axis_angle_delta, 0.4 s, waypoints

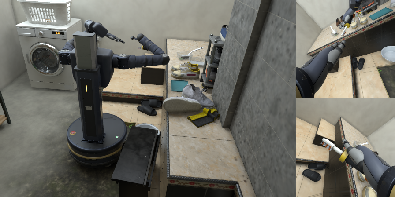R 515 -380 834, 17 -11 -98, 89 -41 20, 0, tips 65 96 78, 21 44 89, 5 39 83, -11 37 78, -29 43 69. L 541 -56 856, -10 -17 -98, -26 96 -14, 30, tips 55 -104 75, 27 -143 97, 4 -153 102, -18 -145 98, -40 -123 85. Base. Camera -1509 -474 1564, 85 2 -53, 6 -100 6

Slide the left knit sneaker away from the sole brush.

right position: 0.0 0.0 0.0; thumb: -0.1 -0.1 0.2; index: 0.0 -0.2 -0.6; middle: 0.0 0.0 -0.6; ring: 0.0 0.0 -0.5; little: 0.0 0.0 -0.2
left position: 0.0 0.0 0.0; thumb: 0.1 0.0 0.0; index: 0.0 0.0 0.0; middle: 0.0 0.1 0.1; ring: 0.0 0.0 0.0; little: 0.0 0.0 0.0
base: 0.5 0.0 0.8
